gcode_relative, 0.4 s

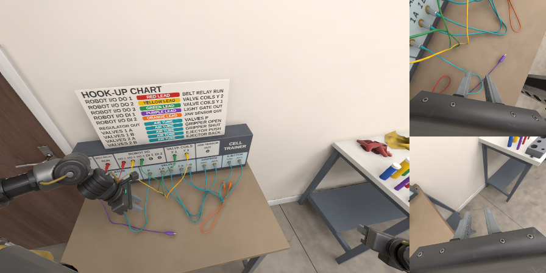R 465 -406 1075, 68 -10 -73, -15 -99 0, 30. L 375 371 992, 25 -30 -92, -78 -63 0, 30. Base. Head 16 40. Camera 132 24 1626, 74 22 -64, 28 -96 0

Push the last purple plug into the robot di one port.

T2 G91 G1 X-14.8 Y-77.5 Z-38.7 A1.1 B1.0 C-19.8 S29.8
